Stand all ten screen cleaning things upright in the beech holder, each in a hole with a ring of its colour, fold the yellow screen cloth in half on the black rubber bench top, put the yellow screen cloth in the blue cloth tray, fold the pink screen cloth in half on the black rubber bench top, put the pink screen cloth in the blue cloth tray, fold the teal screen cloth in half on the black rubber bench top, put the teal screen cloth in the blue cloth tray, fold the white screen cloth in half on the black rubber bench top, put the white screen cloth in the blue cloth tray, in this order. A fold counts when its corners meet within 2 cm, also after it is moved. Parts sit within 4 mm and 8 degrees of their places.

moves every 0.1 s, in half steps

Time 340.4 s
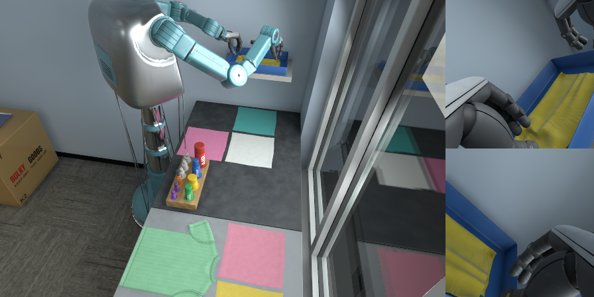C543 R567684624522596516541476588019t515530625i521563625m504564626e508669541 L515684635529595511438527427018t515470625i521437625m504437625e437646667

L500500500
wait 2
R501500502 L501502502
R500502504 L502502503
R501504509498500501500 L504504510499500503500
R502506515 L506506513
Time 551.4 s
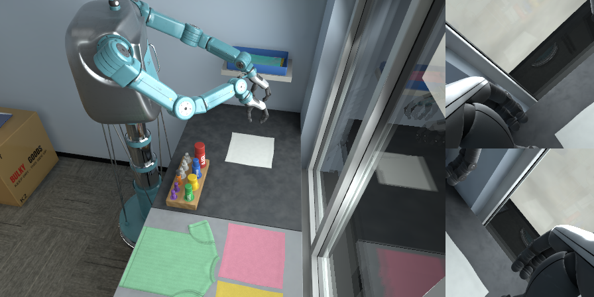C543 R538729547499600500600501506034t515522624i521571626m504571625e456679500 L546729592499600500401499515033t515477624i521428625m504429625e458658620

hold
Le494518490
hold
hold
hold
hold
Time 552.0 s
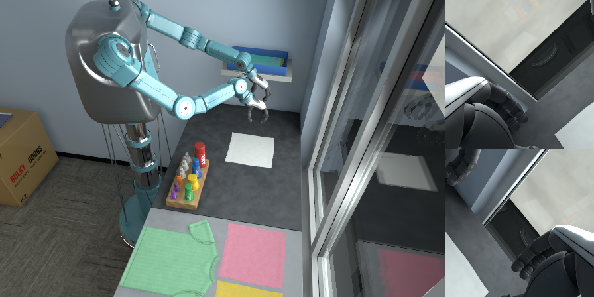C543 R538729547499600500600501506034t515522624i521571626m504571625e456679500 L546729592499600500401499515033t515477624i521428625m504429625e457661619

Re512492485
Re521484473
Re525480468
Re525478472
Re524474475
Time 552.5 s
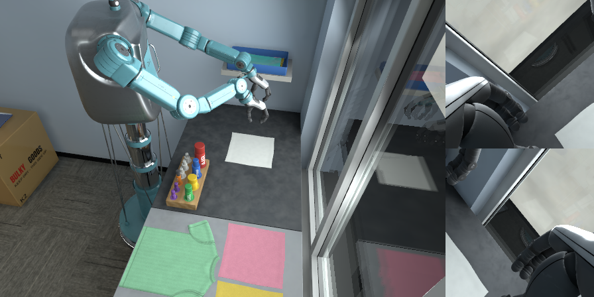C543 R538729547499600500600501505034t515522624i521571626m504571625e460676495 L546729592499600500401499515033t515477624i521428625m504429625e457661619

Re524472478
Re520476483
hold
hold
hold
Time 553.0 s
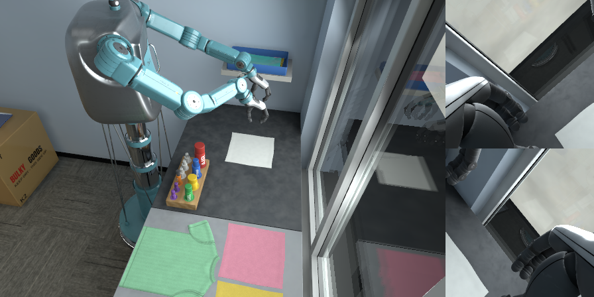C543 R538729547499600500600501505034t515522624i521571626m504571625e464671491 L546729592499600500401499515033t515477624i521428625m504429625e457661619

R500502500 L500502500e498510494
R500510500e495518503 L500510500e497520492
R500522500e491534508 L500524500e497532495
R500534500e491548508 L500534500e498542497
R498544501e491554508 L500542500e498550497
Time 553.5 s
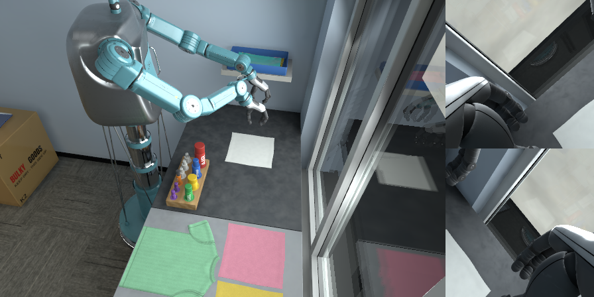C543 R538733547499600500600501505034t515522624i521571626m504571625e463677493 L546733592499600500401499515033t515477624i521428625m504429625e456667618

R501550502e490556511 L502550499e499550491
R500550500e492554510 L502550499e500550493
R500548500e494554506 L500548500e500550496
R500540500e497550502 L498542501e499550503
R500540500e497550502 L500540500e499548503
